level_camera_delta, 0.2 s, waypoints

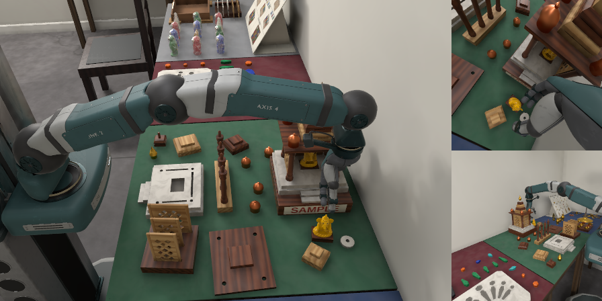R 212 646 541, -8 80 -60, 9 60 79, 41, tips 15 19 125, 24 75 125, 6 75 125. Base. Camera 766, -2 66 75, 100 4 0

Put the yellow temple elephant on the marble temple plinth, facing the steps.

R497536501500500500501t500500500i500500500m500500500 B500500500
